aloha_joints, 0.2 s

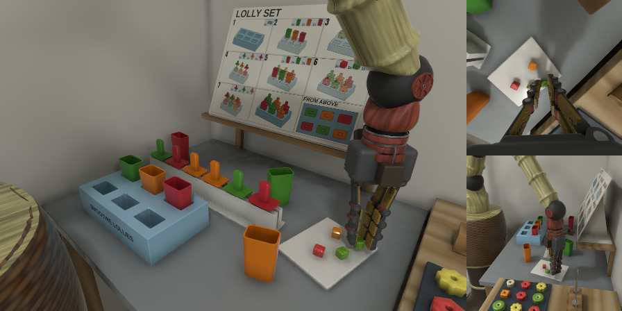R joints 38 33 33 74 -1 40 108, 544 -398 49, -1 -1 -100, 57 -82 0, 17. Torso joints 244. Camera 74 -431 394, 75 51 -42, 57 -82 1
[0.658, 0.578, 0.569, 1.286, -0.012, 0.704, 1.889, 0.13, 0.244]

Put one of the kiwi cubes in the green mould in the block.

[0.653, 0.504, 0.555, 1.326, -0.011, 0.748, 1.849, 0.13, 0.244]
